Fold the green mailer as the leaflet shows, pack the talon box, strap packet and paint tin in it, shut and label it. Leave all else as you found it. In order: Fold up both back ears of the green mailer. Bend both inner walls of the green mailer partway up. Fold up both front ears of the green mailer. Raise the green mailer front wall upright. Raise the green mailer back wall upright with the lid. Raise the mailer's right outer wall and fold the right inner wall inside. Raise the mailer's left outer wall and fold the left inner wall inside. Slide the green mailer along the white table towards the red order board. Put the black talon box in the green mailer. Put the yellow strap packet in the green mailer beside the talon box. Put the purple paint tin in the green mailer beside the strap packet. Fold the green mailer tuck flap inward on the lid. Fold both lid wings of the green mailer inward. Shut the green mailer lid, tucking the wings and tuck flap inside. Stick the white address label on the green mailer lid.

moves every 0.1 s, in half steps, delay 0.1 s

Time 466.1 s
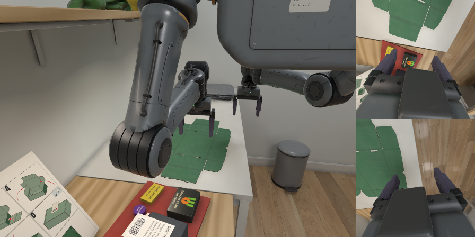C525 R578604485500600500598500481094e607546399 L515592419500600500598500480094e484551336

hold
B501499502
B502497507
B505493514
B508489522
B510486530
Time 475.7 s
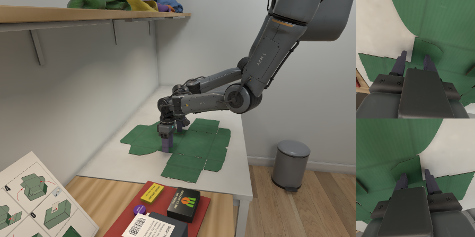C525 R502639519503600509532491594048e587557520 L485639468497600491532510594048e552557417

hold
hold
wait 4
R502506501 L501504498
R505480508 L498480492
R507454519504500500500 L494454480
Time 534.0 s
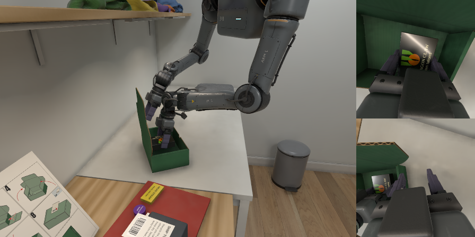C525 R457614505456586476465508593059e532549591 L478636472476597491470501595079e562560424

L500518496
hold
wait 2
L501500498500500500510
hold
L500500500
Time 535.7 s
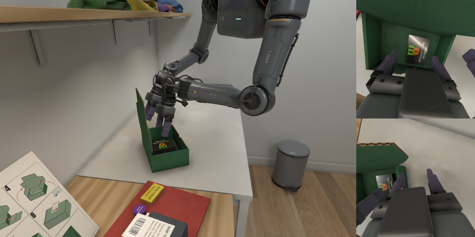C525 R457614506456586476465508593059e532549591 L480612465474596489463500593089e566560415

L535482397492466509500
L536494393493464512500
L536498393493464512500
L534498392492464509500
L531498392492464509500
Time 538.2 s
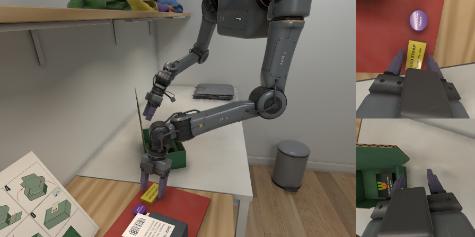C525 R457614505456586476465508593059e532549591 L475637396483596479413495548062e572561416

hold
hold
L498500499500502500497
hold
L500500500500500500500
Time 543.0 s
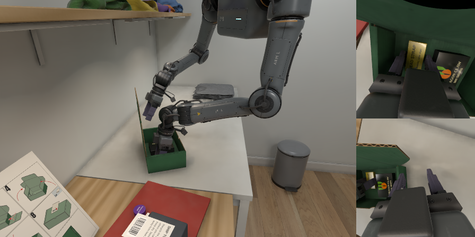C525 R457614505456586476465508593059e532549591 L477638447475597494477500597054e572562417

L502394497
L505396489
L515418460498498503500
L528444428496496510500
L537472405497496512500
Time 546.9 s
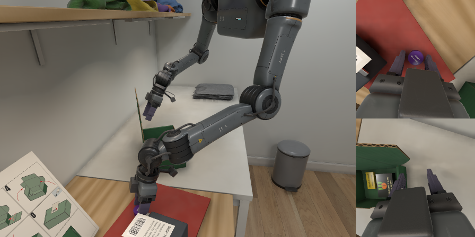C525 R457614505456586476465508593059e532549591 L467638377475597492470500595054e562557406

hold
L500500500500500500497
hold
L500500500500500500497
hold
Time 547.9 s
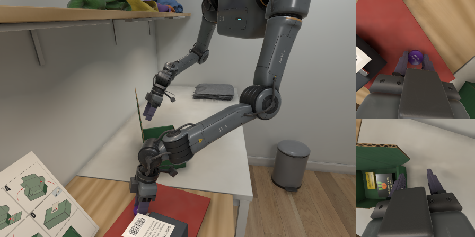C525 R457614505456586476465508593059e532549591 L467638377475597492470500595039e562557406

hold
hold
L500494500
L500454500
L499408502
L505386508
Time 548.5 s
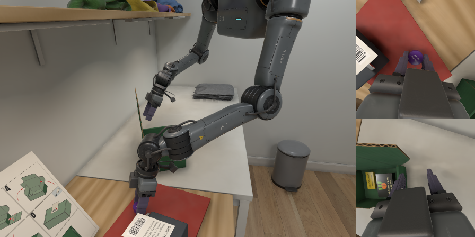C525 R458614505456586476465508593059e532549591 L467628377475597492470500595038e564558407

L517390518499500502500
L544422539498502508500
L570460562496502514500
L585486576494502517500
R503496499502496501500 L584494580494502517500
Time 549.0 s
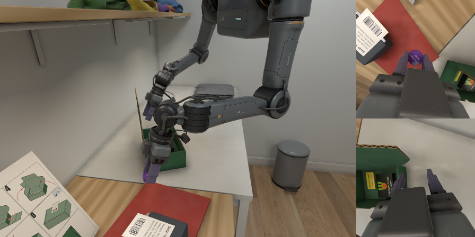C525 R458615506456586476465508593059e532549591 L481610389466593489471501596038e584562419

R500470493505476510500 L572496589496502514500
R499440490512452519500 L558498600498502511500
R499424490514440523500 L534502613502504501500
R501422487514436523500 L514504619504504490500
R498422487514436523500 L498504621506504487500
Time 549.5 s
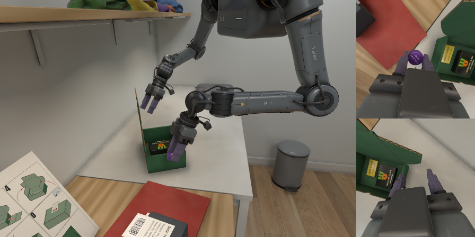C525 R458599503454582465430491570059e525541599 L494610417462592489473501596038e603557407

R499424486514436523500 L495504622505504484500
R498432480514438523500 L497508623505504484500
R491438473514438523500 L494514616504504486500
R479448461514438523500 L498548588505504489500
R469460451514438523500 L498584557
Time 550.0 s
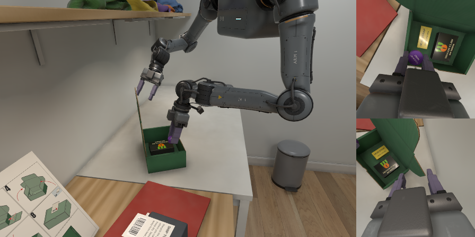C525 R456581496462578451408465516059e512533601 L492615448474596493476500597038e587560408

R472470438512442522500 L502608527502500497500
R479474431512448519500 L500610507
R496484415507468511500 L502584501e485502505
R511492406 L501546498e489500498
R513498433 L501518494e497500501
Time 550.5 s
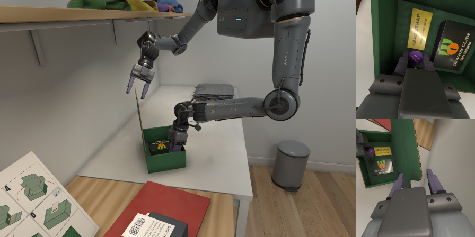C525 R452576478471578444414453479059e499535588 L492638452475597494476500597038e582561411

R505498477 Le502500504
hold
R499500502
R501500498500500500460 L499500497500500500513
R503500502500500500460
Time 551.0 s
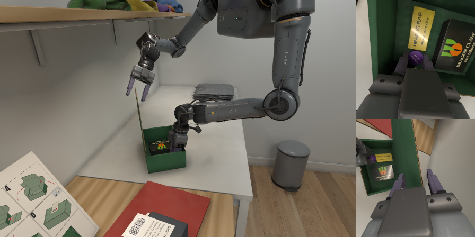C525 R453575472471578445414453479059e497538581 L492639451475597494476500597038e582561411

R506500506500502500460
R510500506
R518500504500500500460
R529502506499500502464 L502496501
R539506510500500504500 L503486502499500502500
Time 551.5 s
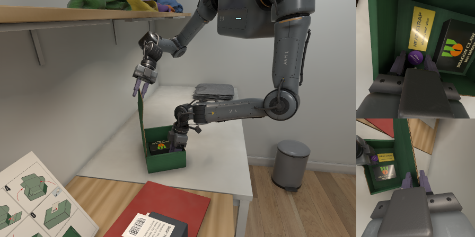C525 R458575474470578445414453480019e499538583 L492639451475597494476500597051e582561411

R545510511499500509500 L504442500495500511500
R546514509497500512500 L507392497494500522500
R535510505496500514500 L511380471495502523500
R522508502495500516500 L506394438496504518500
R514510499494500522500e560510532 L496428411497504512500e548470438
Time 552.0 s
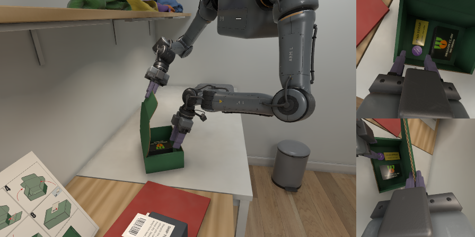C525 R467578476463574443419445481007e507540590 L494617447461592491477500597051e583556396

R516512501491498530500e585522529 L490460395498504508500e566478470
R518514502490500536500e603530519 L492478394500504504500e561486488
R514516504488500542500e607532505 L494484407501504503500e548492502
R511516505489502545500e594526497 L493484416499504502500e537498513
R513516506488502547500e583522490 L491484419499504502500e526504519
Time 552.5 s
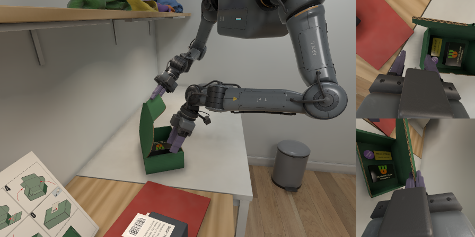C525 R472581477441552438443419486007e534546596 L492607419456589492481500598051e599551390

R513520506485502559500e578520484 L480478403498506503500
R514524504483502574500 L465466389498506503500
R512526503481502577500 L430450419498506503500
R505522503483500574500 L405442460500506504500
R499518502486500562500 L430458487
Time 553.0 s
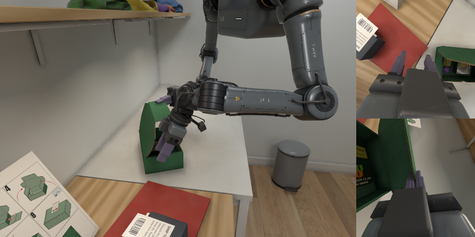C525 R476586478425497434504400501007e548552588 L478596397452587494487500599051e587555394

R500514500488500549500
R506510499494500529500 L502500501
hold
hold
hold
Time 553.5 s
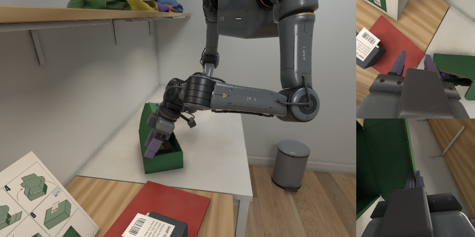C525 R476588478428476435526404506007e548556580 L475594397452587494487500599051e583556395

R494486499507500469540 L500500500500500500540
R489474498514500438540 L500500500500500500540
R485472498517500426540e513470555 L501500503500500500540
R480474495517500423540e520484529 L500500500500500500540
R475476499516498425540e482488522 L501500498500500500540
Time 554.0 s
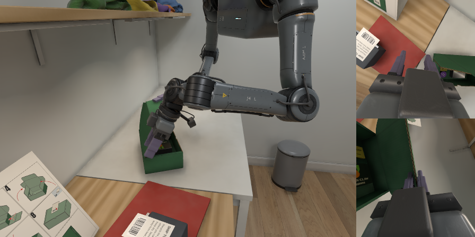C525 R472582477428523435474404495028e550551591 L475594397452587494487500599062e583556395

R469480512515498430540e435482526 L498500499500500500532
R470486552515500448540e428458552
R476494593509502470540
R477504606499514476528
R471508597491530473500
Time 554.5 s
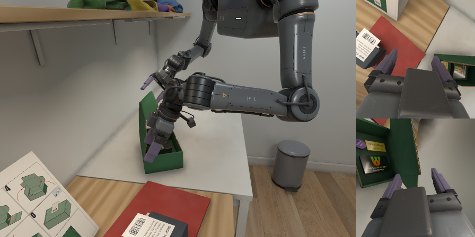C525 R465579494443557440436424490094e537538606 L475594397452587494487500599094e583556395

R463512583482550465500
R460516576475568456500
R459520574473578453500
R460522572473580453500 L500500500
R461526563473580453500
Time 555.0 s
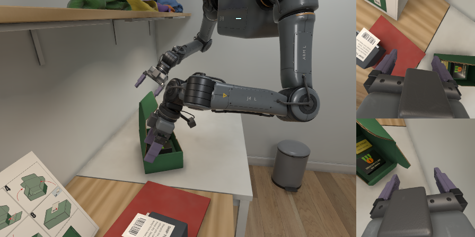C525 R454584515438570464424458549094e539536608 L475594397452587494487500599094e583556395

R463532548473580453500
R466542524473580453500
R470550503473578453500
R482536491482552468500
R495516492494520487500
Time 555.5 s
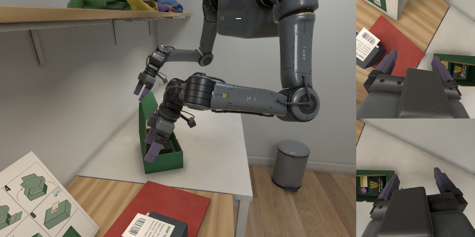C525 R446594521453587483466499594094e537555582 L475594397452587494487500599094e583556395

hold
R500500500
hold
hold
R500500481497500505500 L494502510499500506500
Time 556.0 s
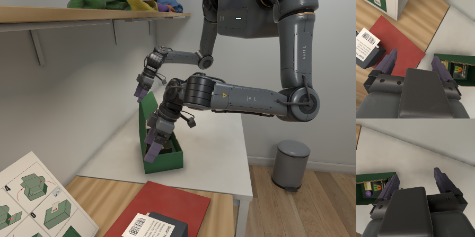C525 R446594521454587484467500595094e537555580 L475594397452587494487500599094e583556395

R500502465495500511500 L489502517498500511500
R506502471 L494502517
R506500483 L498500515500500504500
R511500490498500503500 L504500512500500504500
R523504493 L516502517500502504500
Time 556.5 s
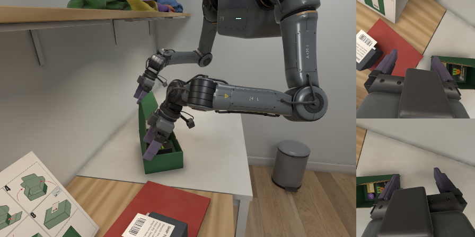C525 R447595515449584483468499595093e536552587 L474595400447584492486501599093e588554392

R532506494496498502500 L524506522
R536508492 L529508525
R542508489 L532510529502502501500
R547510482 L535510535
R549510474499498502500 L535512545
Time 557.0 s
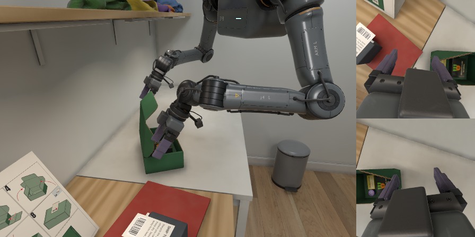C525 R456596514448583482468500595094e540547595 L482596405445583492487500599093e598552390

R549510469 L531512552
R544508459 L520510559
R537506448 L509506562
R526502443 L497502562
R514500450e453508473 L489500552
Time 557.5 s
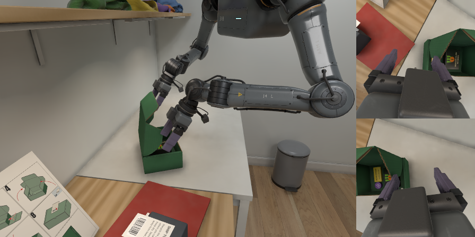C525 R467598503447583482468500595094e529545596 L486598421445583492487501599094e599550387

R504500490e493502496 L496500510
R494502536e538496521 L509500463
R484502561e563496527 L512500439
R469496561498500499500e563500513 L499496433502500501500e520500510
R463492541489504495500e562516487 L486492447511494502500e504510524
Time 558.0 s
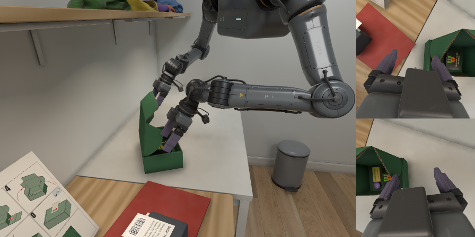C525 R465598509447583482467500595094e534545598 L487598414445583493487500599094e601551389

R470492519479510492500 L482490468522488502500e489522540
R474492512476514490500 L482492480528488501500
R471490505477514491500 L477490484525488501500
R462488479485508493500 L455490500516492501500
R455488456 L438490521
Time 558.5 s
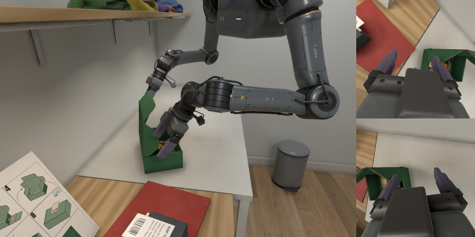C525 R455595512452582471478521595094e545552588 L480595407444583505478479595094e594556398

R464490464 L452490517
hold
hold
hold
R497500489 L492498514
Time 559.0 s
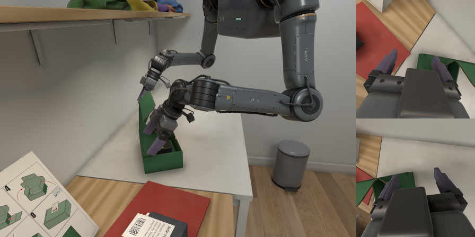C525 R451594507452582471478521595094e540555583 L474594409444583505478479595094e588557399

R500500477 L489500529
R504500474 L496502530
R509500477500498500500 L501500524
R514502481 L504502524
R512502484 L502502523
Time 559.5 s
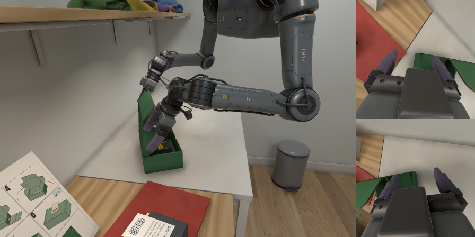C525 R452594502452582470477521595094e539555581 L473594416444583505478479595094e588558401

R509500485 L500502519
R507502485 L499502516
R514506490 L507504511
R526512495 L520510513500500500500
R547520503499498502500 L543520517499500502500
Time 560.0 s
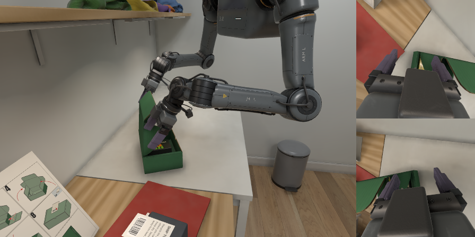C525 R454594500451582471478521595093e539555582 L474594419443582504477479595093e589558401

R564528507 L559528522
R570536505500498500500 L565536524500502500500
R563540504502498501500 L559540522499502502500
R559546503502498501500 L553546521
R556554504502498501500 L551552520499504502500
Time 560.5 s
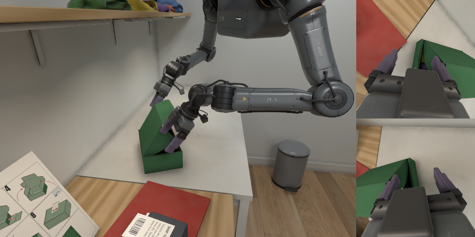C525 R470603504449581471479521595093e544547597 L490603422441581503476479595093e608551394

R550558503501496503500 L545556518
R544562501 L539560517499502502500
R536564499499498502500 L530562516
R528562501e509508489 L525560513499502502500
R515540507 L516538501
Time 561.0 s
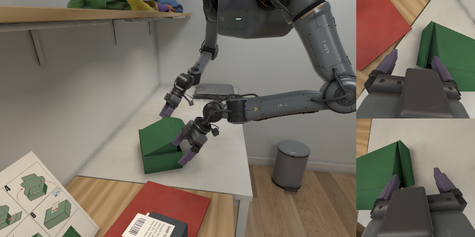C525 R480619506446579470479521595094e549546597 L499619424439579501476480595093e614549395

R503514514 L508514491
R500502512 L503502488
hold
R499500502 L501500498
hold
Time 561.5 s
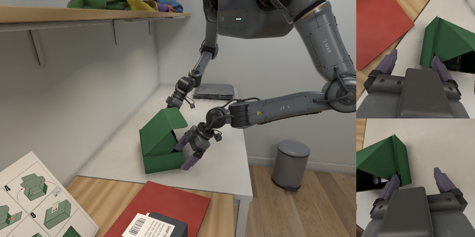C525 R480621508447579470477521595094e548545599 L500620423439579502477480595094e615548394

hold
hold
R497456512505484503500 L483500494503502495500
R496412518510464506500 L465498488506502490500
R496394502517442511500 L456494487507502488500
R507396476522424514500 L462494486506504487500
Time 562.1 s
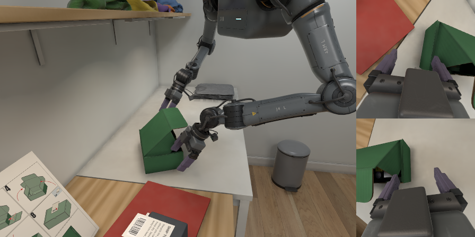C525 R480605509452579463453513588094e541536609 L494620421444583506477478595094e609550393

R515408460524416515500e409450526 L464494482504504486500
R514422455524416515500e407474499 L460494485506502487500
R517446438524414515500e409514458 L460498489505502489500
R521472417525414513500e406548416 L461504490505504489500
R523490401527414514500e399560379 L462510493
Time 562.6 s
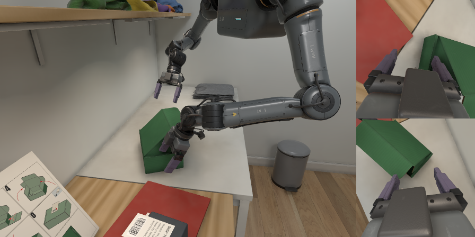C525 R484588494475584452405488528094e517534603 L484620418454588511477476594094e593555395

R521498393524416515500e398552357 L460512496
R523502390517436511500e403528360 L477510502
R527504387511464505500e407498372 L492504502
R527506387506484501500e435498377
R526506394e470512385
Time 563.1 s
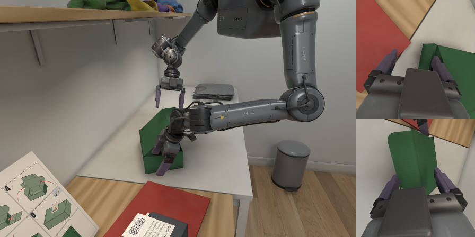C525 R491588464491589456405479478094e493540567 L478621417455589512477476594094e588556396

R520504430
R509500475500500500500
hold
R498500503
R498502499
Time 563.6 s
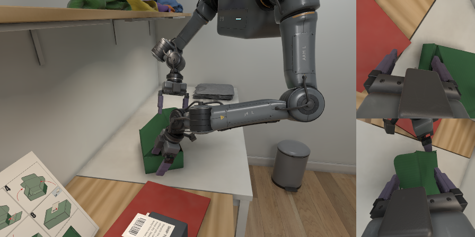C525 R493589455491589456405479477094e492542558 L478621417455588512478476594094e588556396

R497508501 L500508500
R494518501 L499520502
R494522501 L499522502
R497524501 L500518500500498500500
R497528501 L501518498
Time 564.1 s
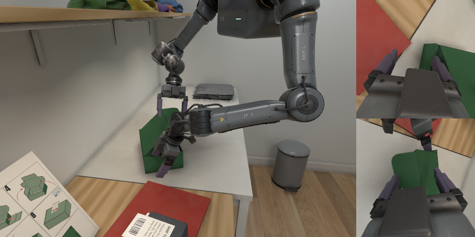C525 R492593455491589456405480477094e494543560 L478624418454588513478474594094e588556396

R497532501
R491534499
R485538498
R478536498
R474532496
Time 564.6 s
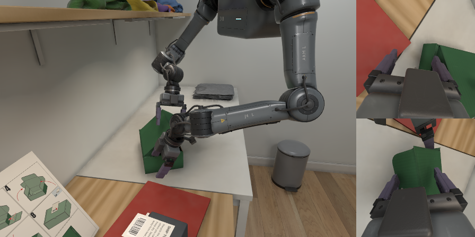C525 R489603454492589456405480477094e496544561 L478624418454588515478473594094e588556396

R468528494
R466524493
R475532494
R489542498
R502542501501500498500
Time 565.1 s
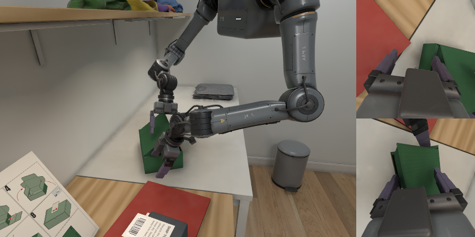C525 R484612453492589456405480477094e496545560 L478624418454588515478473594094e587556396

R506532501500500496500
R510520504501498494500
R513512506502498492500
R524510507
R534508509
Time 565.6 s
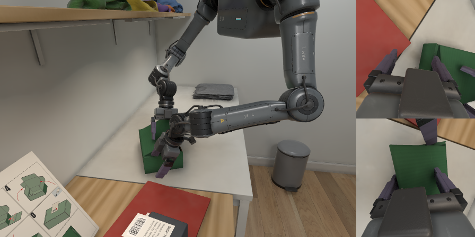C525 R485616453496590457404484477094e497546560 L478624418454588515478473594094e588556396

R532506508
hold
hold
hold
R521514504501502503500
R532524506498504508500
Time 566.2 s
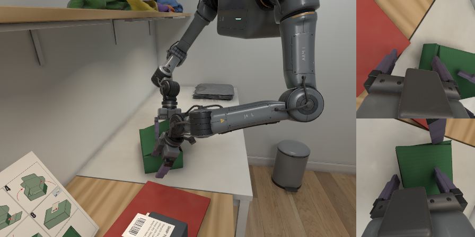C525 R489617454495590457404484477094e499547561 L478624418454588515478473594094e588556396

R535530508496502510500
R526530507498500511500
R520526505499498509500
R514520504500500504500
R508512502
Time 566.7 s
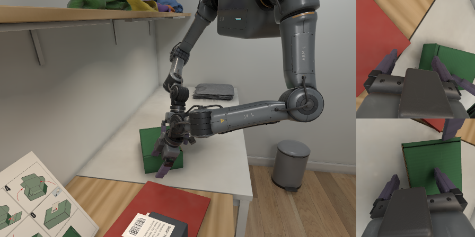C525 R494623455486588455406474478094e502548565 L478624418454588515478473594094e587556396

hold
hold
R501478506499498497460 L497480475484490492460
R494454513500500496460 L489450449474480489460
R476450520503500495460e483484513 L473444422465472488460e462492481
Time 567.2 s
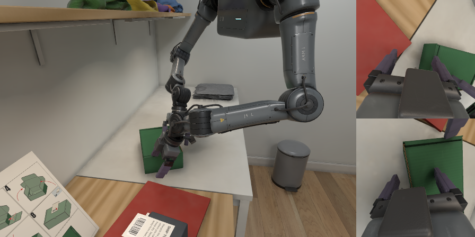C525 R495621456486588455406474478094e502548567 L478621414456590507473479594094e586557396

R463460529505500491500e478480512 L468460400458464484500e443486470
R456472537506500490460 L468468391457462483460
R455482543506500490460 L472474396458462481460
R455486543506500490460 L474476394459460479472
R452486543505500491460 L472478393460460478500
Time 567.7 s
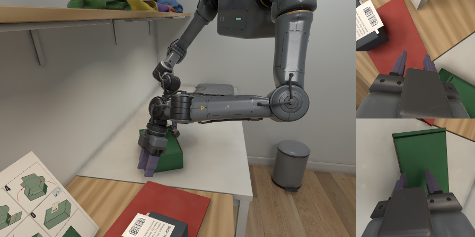C525 R484612466493591459404482478036e497542571 L470611387477589461443520579033e566551388

R453484542505500491472 L472488396459460475500
R455486543505502491500 L475498400462460474500
R462488535502502492500 L479502416469468478500
R472492527504500493500 L483504436476476483500
R475492525504500493500 L487510445477478484500
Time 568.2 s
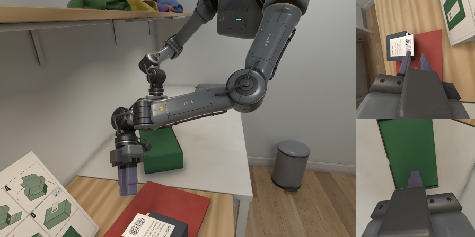C525 R472609476499593462403490478000e492537574 L463609361514571431429556543026e538539390

R470488526504500493500 L489506458483482489500
R459488536504500493500 L493500481493492496500
R467490531504500493500
R487496518
hold
